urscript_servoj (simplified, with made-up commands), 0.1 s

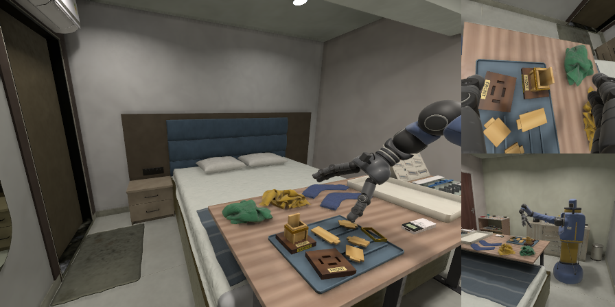R joints 75 115 -49 113 -73 45 120, 448 -668 247, 49 50 -71, 87 -33 37, 152, tips 0 -92 177, 15 90 178, -15 90 178. Torso joints 455. Base. Head -32 13. Camera 130 -58 524, 83 -51 -22, -52 -85 -1
servoj([1.3035, 2.0134, -0.8559, 1.9642, -1.2700, 0.7855, 2.1026])
rq_move(0)
set_thumb([0.000, -0.092, 0.177])
set_index([0.015, 0.090, 0.178])
set_middle([-0.015, 0.090, 0.178])
set_torso([0.455])
set_base([0.000, 0.000, 0.0000])
set_head([-0.5517, 0.2186])

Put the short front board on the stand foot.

servoj([1.2792, 2.0531, -0.8399, 1.9754, -1.2626, 0.7753, 2.1209])
set_base([0.000, 0.000, -0.0001])
